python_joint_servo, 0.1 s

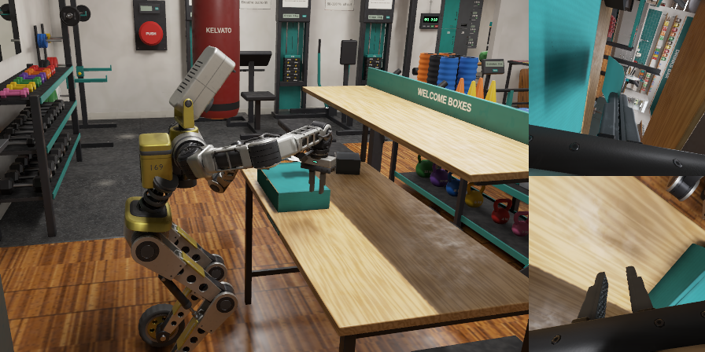R joints 117 50 -108 93 107 -92 -4, 467 -269 141, 0 0 -100, -69 72 0, 25. L joints 31 10 -52 134 -32 -92 -46, 458 54 160, 98 0 -18, 18 0 98, 0. Torso joints 255. Base. Camera -114 -1794 750, 24 91 -33, 97 -24 2
right.servo_j([2.038, 0.879, -1.892, 1.621, 1.867, -1.605, -0.067])
right.gripper.move(0.025)
left.servo_j([0.533, 0.183, -0.909, 2.330, -0.550, -1.607, -0.809])
left.gripper.move(0.000)
torso.move(0.255)
base.move(0.000, 0.000, 0.000)

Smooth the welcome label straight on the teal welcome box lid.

right.servo_j([2.030, 0.845, -1.888, 1.603, 1.868, -1.591, 0.008])
right.gripper.move(0.021)
left.servo_j([0.494, 0.191, -0.957, 2.345, -0.604, -1.604, -0.787])
base.move(0.000, 0.000, 0.001)
